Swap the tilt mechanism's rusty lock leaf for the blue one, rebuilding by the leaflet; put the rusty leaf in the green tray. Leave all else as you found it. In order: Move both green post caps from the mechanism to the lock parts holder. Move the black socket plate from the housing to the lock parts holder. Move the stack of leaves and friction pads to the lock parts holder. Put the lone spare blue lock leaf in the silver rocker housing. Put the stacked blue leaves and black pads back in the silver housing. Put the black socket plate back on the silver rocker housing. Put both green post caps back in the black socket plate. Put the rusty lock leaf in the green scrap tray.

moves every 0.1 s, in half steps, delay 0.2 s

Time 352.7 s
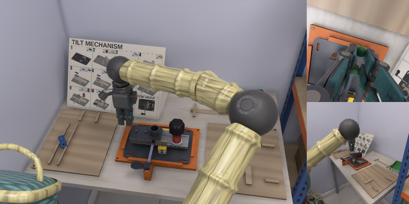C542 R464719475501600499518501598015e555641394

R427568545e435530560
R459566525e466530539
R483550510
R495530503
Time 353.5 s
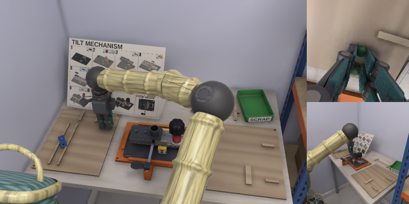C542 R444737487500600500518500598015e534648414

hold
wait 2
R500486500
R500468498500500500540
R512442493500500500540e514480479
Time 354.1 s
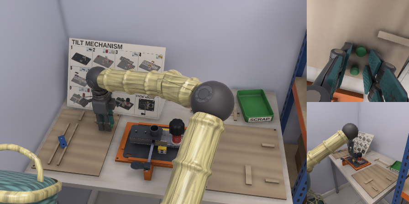C542 R444737487500600500518500598030e534648414

R529428483500500500540e531476467
R556428467e556472450
R580440452e574476436
R595458443e586486429
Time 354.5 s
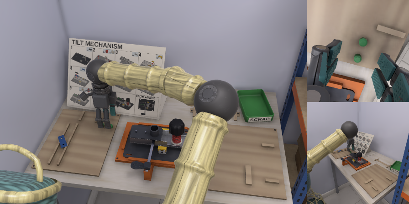C542 R446729486500600500518500598064e537644409

R602476439e593496426
R602492437e593506426
R595504441e585514431
R578520454
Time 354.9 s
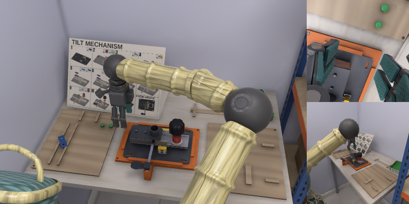C542 R467717474500600501518499598073e555641394

R553530468
R525532484
R507526496
R500518500
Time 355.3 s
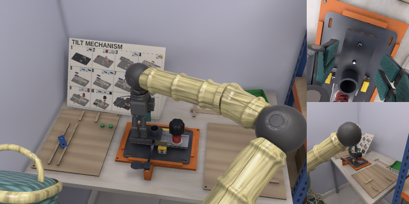C542 R483720464500600501518500598073e570644383

R498510500500500500460
R498504500500500500460
R498502500500500500460
R500500500500500500490
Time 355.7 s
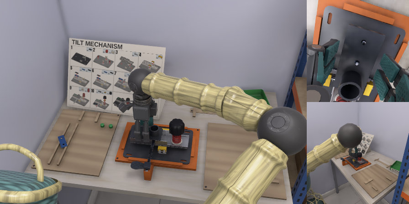C542 R484724463500600500518500598067e571645383

R500500500500500500490
R500500500500500500490
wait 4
R498484500
R494470500e496494499
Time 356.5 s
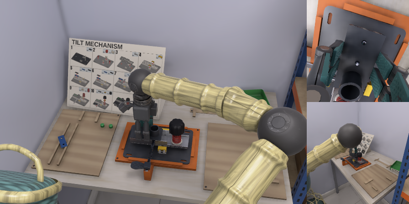C542 R484725463500600500518500598058e571645383

R466466506e478486513
R433472512e453478531
R401486518e427474552
R377500521e409476566
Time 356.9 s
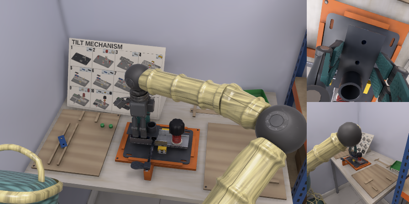C542 R480720464500600500518500598058e569644383

R370514523e402484570
R370524523e400492570
R377538521e403502566
R388552519e410510562
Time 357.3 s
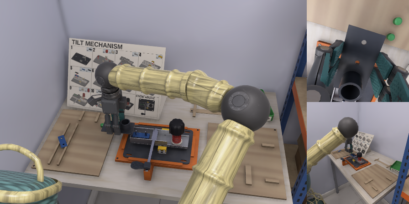C542 R454721469500600500518500598058e551639396

R420560513e433520551
R454560509e460522535
R483544502e484518521
R496526499
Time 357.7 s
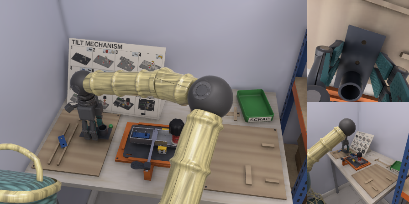C542 R433732472501600500518500598058e532641409

R500514498500500500500
R502510500500500500515
hold
hold
